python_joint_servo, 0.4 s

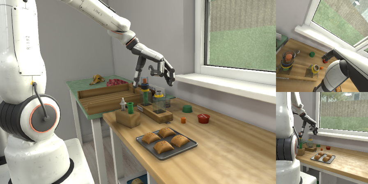R joints -34 0 113 -55 59 60, 552 219 1004, 1 0 -100, 94 -35 0, 136, tips 21 -16 175, 34 149 177, 9 149 178, -14 57 94, -30 56 85. Torso joints 440. Base. Camera 128 -556 1192, 39 88 -25, 90 -42 -7
arm.servo_j([-0.598, -0.003, 1.964, -0.962, 1.037, 1.039])
arm.gripper.move(0.136)
arm.move_thumb(0.021, -0.016, 0.175)
arm.move_index(0.034, 0.149, 0.177)
arm.move_middle(0.009, 0.149, 0.178)
arm.move_ring(-0.014, 0.057, 0.094)
arm.move_little(-0.030, 0.056, 0.085)
torso.move(0.440)
base.move(0.000, 0.000, 0.000)

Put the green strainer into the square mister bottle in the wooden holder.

arm.servo_j([-0.667, -0.106, 2.056, -0.987, 1.096, 1.074])
arm.gripper.move(0.111)
arm.move_thumb(0.021, 0.004, 0.177)
arm.move_index(0.033, 0.135, 0.179)
arm.move_middle(0.009, 0.133, 0.178)
arm.move_ring(-0.014, 0.057, 0.093)
